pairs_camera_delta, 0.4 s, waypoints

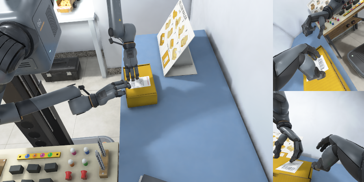R -61 -11 1088, 73 -7 69, 58 -47 -66, 49, tips 17 14 123, 27 80 125, 6 80 124, -13 41 67. L -35 -87 1210, 7 68 73, -13 -72 68, 52, tips 17 -13 124, 27 -81 124, 6 -83 125, -16 -80 121. Base. Camera 932, -8 -68 -72

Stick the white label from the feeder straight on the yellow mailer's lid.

R: position x=-2 y=+0 z=+0 rotation rx=+0.0 ry=+0.2 rz=-0.1 grip=-1 thumb thumb_x=+0 thumb_y=+0 thumb_z=+0 index index_x=+0 index_y=+0 index_z=+0 middle middle_x=+0 middle_y=+0 middle_z=+0 ring ring_x=+0 ring_y=+0 ring_z=-1 | L: position x=-12 y=-77 z=+34 rotation rx=-0.9 ry=-2.9 rz=-2.6 grip=+9 thumb thumb_x=+0 thumb_y=+5 thumb_z=+0 index index_x=+0 index_y=-4 index_z=+0 middle middle_x=+0 middle_y=-3 middle_z=+0 ring ring_x=+0 ring_y=-4 ring_z=+0 | base forward=+0 left=+0 turn_left=+0.0
